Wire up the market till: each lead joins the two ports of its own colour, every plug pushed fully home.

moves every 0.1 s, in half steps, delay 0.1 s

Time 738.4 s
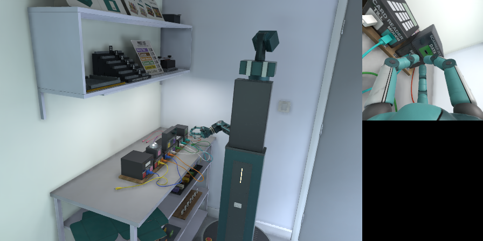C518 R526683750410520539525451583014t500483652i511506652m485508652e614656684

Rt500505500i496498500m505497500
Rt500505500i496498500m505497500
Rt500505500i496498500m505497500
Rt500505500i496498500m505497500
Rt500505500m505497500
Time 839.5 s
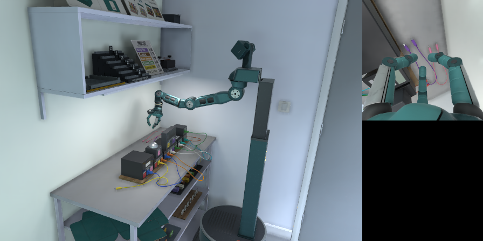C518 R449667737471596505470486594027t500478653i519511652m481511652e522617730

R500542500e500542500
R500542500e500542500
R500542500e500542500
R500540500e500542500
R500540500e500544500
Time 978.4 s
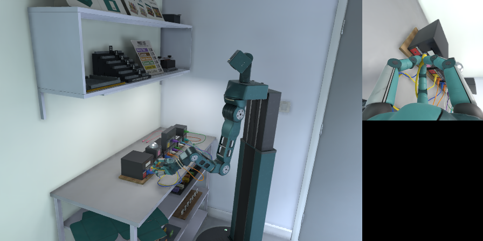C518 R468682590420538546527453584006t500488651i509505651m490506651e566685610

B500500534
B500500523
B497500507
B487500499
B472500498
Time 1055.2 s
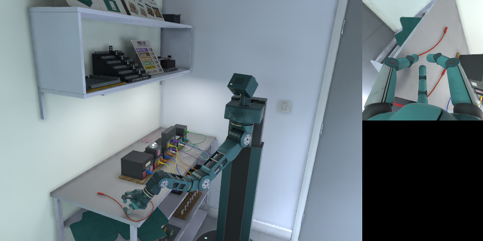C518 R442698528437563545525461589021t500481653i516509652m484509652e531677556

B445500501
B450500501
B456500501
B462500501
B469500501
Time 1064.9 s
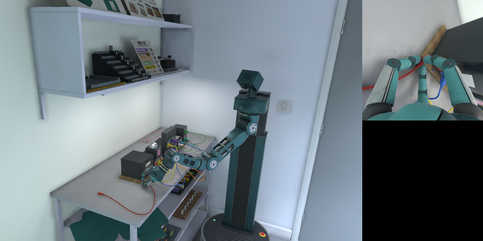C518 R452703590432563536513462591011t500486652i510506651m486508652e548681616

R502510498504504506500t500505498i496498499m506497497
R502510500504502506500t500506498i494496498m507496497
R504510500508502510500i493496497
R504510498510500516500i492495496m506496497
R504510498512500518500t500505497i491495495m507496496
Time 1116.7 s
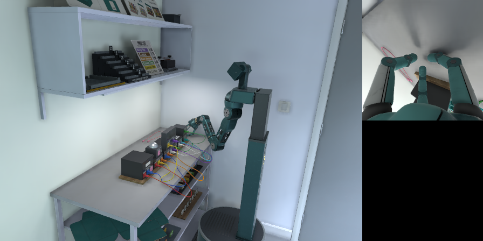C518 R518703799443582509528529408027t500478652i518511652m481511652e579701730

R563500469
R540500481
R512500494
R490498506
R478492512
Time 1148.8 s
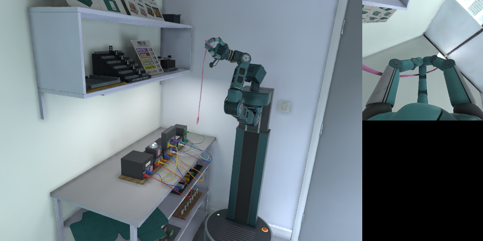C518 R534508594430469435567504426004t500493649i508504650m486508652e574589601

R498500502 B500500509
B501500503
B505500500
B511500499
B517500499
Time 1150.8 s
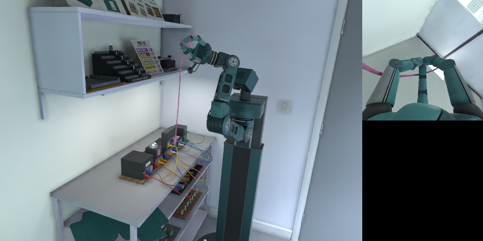C518 R500507513431469434568503427004t500493649i508504650m486508652e543589524

B571500500
B570500500
B568500500
B566500500
B563500500
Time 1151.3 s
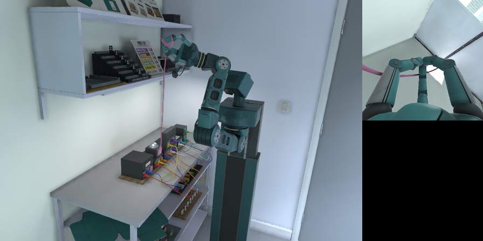C518 R484507478431469434568503427004t500493649i508504650m486508652e527589489

B560500500
B556500500
B551500500
B547500500
B542500500
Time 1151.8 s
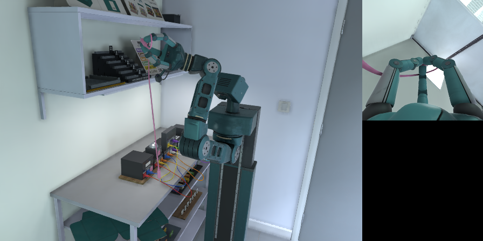C518 R471508449431469434568503427004t500493649i508504650m486508652e514589459

B536500500
B530500500
B524500500
B518500500
B512500500
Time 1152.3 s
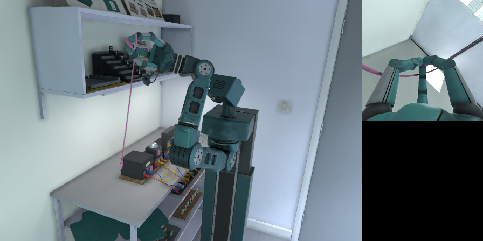C518 R464508433431469434568503427004t500493649i508504650m486508652e506589442

hold
hold
hold
hold
hold
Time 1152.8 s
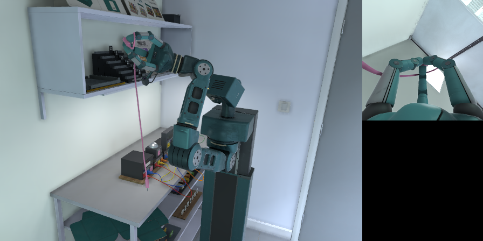C518 R464507432431469434568503427004t500493649i508504650m486508652e505589439

hold
hold
R500504502
R502518502e500518500
R500534500e502534500
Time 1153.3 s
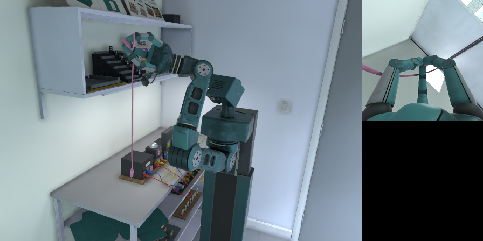C518 R464508432431469434568503427004t500493649i508504650m486508652e505589439

R500542498e500542500
R500536500e500536502
R500526500e500526502
hold
hold
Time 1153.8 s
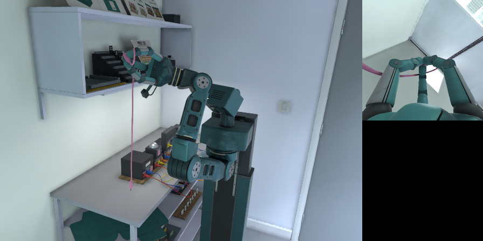C518 R463518431431469434568503427004t500493649i508504650m486508652e505599439

hold
hold
hold
hold
hold
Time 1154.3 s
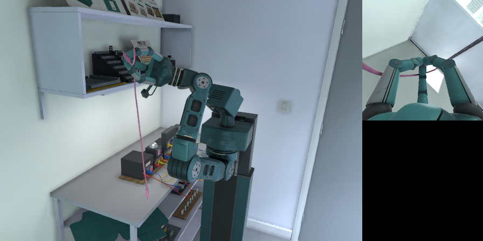C518 R463517431431469434568503427004t500493649i508504650m486508652e505599439

hold
hold
hold
hold
hold
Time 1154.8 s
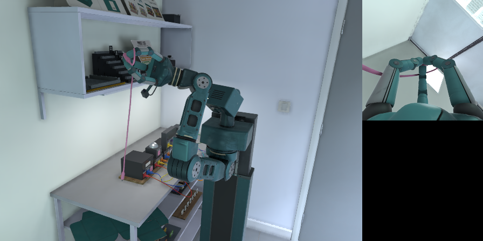C518 R463517431431469434568503427004t500493649i508504650m486508652e505599439

hold
hold
hold
R489504546504510500500
R479508590508518502500
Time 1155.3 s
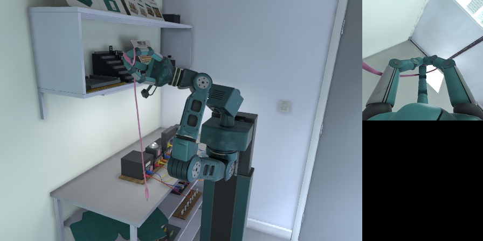C518 R463518432431469435568504427004t500493649i508504650m486508652e505599439

R472508610510520502500
R470510610510522502500
R472510606510522502500
R474510602512522500500
R474510602512522500500
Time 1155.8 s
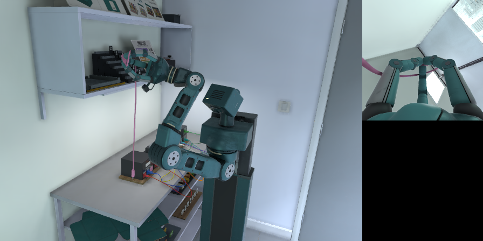C518 R455520462419473447551513415004t500493649i508504650m486508652e488596454

R474510604510524500500
R472510606510524498500
R472510604510522496500
R474510604512522494500
R474510604512522492500
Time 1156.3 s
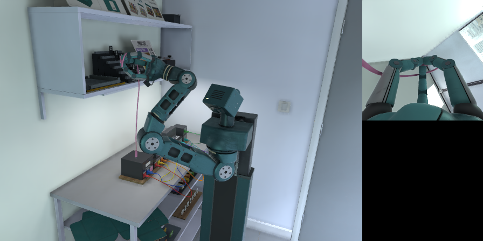C518 R448524491409479463532521408004t500493649i508504650m486508652e472595483

R474510604512522490500
R474510602512522488500
R474512602510522486500
R474512602510520486500
R474514604512520484500
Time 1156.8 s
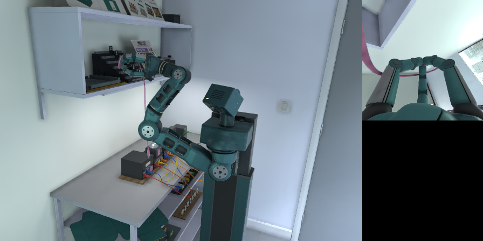C518 R440527520402493481516529406004t500493649i508504650m486508652e469595516

R474520602512520484500
R474526600512520484500
R472532596512520484500
R473546588510520482500
R475556574510518482500
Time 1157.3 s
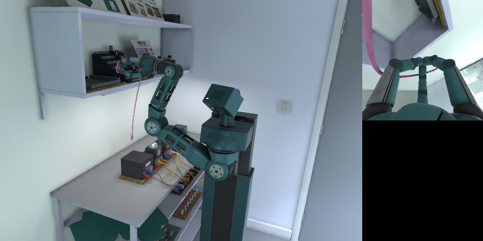C518 R432535548400510500504538408004t500493649i508504650m486508652e474598538

R485546546508512488500
R496532520506508492500
R502524510504506494500
R502522508504506496500
R500522510504506496500
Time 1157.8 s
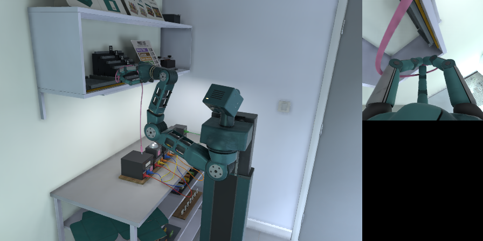C518 R430546558402519510499544410004t500493649i508504650m486508652e473606543

R500524510502504496500
R500524510502504494500
R502522510504506494500
R502524506504506494500
R504524500502504496500
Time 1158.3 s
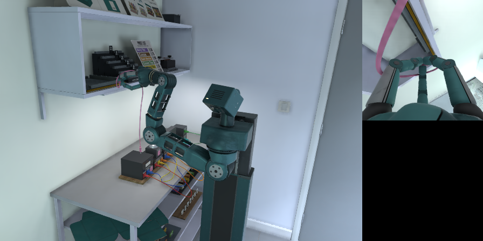C518 R430552561404523516497547412004t500493649i508504650m486508652e471611543

R504514498
hold
hold
hold
R500500500
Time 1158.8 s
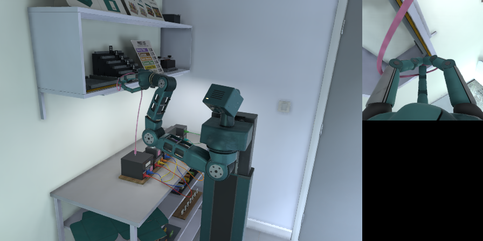C518 R431555561404524517496547412004t500493649i508504650m486508652e470613543

hold
hold
hold
hold
hold
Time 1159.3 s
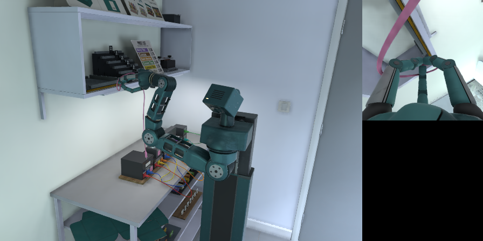C518 R430555561404524517496547412004t500493649i508504650m486508652e470614543

hold
hold
hold
hold
hold
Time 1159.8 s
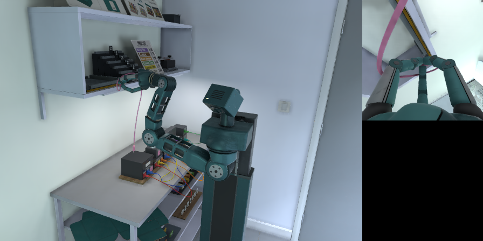C518 R430555561404524517496547412004t500493649i508504650m486508652e470614543

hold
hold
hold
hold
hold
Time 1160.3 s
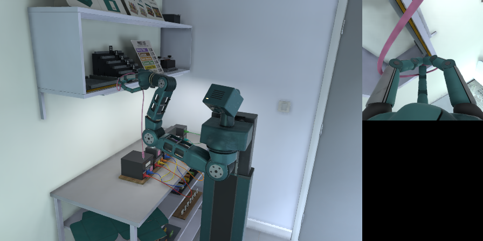C518 R430555561404524517496547412004t500493649i508504650m486508652e470614543

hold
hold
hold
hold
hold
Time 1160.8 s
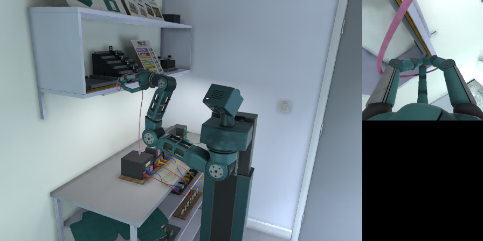C518 R430555561404524517496547412004t500493649i508504650m486508652e470614543

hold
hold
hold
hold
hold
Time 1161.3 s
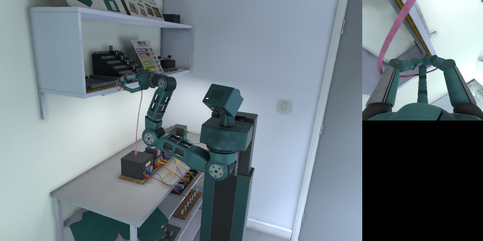C518 R430555561404524517496547412004t500493649i508504650m486508652e470614543

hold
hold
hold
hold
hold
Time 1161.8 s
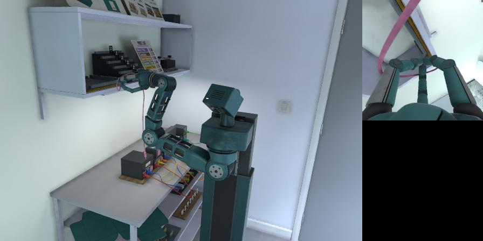C518 R430555561404524517496547412004t500493649i508504650m486508652e470614543

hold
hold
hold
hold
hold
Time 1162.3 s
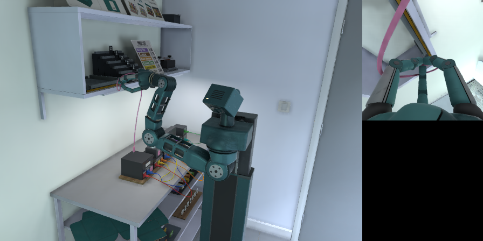C518 R430555561404524517496547412004t500493649i508504650m486508652e470614543

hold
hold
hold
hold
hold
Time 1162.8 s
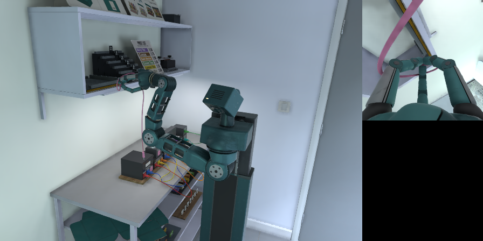C518 R430555561404524517496547412004t500493649i508504650m486508652e470614543

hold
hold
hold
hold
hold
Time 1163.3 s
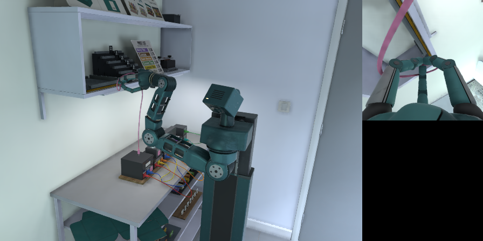C518 R430555561404524517496547412004t500493649i508504650m486508652e470614543

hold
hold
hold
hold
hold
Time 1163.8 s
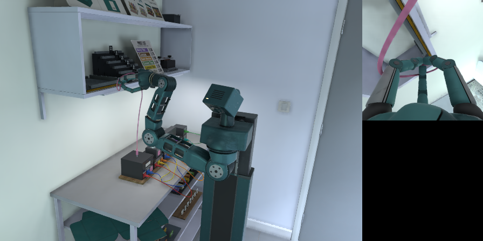C518 R430555561404524517496547412004t500493649i508504650m486508652e470614543

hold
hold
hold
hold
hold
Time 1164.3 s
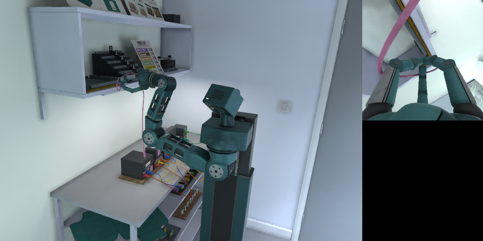C518 R430555561404524517496547412004t500493649i508504650m486508652e470614543

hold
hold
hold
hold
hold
